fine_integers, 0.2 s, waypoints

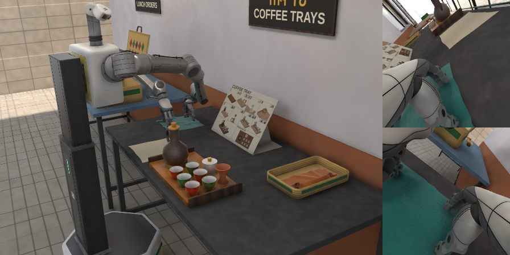R 654 129 18, 1 -3 -100, 12 99 -3, 75, tips 11 5 134, 26 97 135, 6 97 135, -11 43 72. L 486 139 17, 0 -6 -100, 13 99 -6, 77, tips 11 -3 133, 26 -97 135, 7 -97 135, -11 -44 71. Base. Camera -568 -1825 828, 50 79 -36, 84 -55 -4
65439,12854,1752,1942,31277,-478,7547,1117,537,13407,2588,9673,13504,647,9734,13526,-1085,4347,7173,48591,13914,1710,-2001,-31336,869,7743,1086,-303,13331,2586,-9652,13535,669,-9679,13528,-1065,-4358,7132,0,0,0

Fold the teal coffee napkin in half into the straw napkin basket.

65517,13677,1629,1921,31298,-547,7823,1074,558,13405,2591,9707,13507,667,10356,13581,-1084,4348,7184,48561,13831,1565,-2014,-31313,963,6256,1186,-903,13431,2594,-9663,13543,675,-9700,13529,-1063,-4359,7142,-2,-15,0
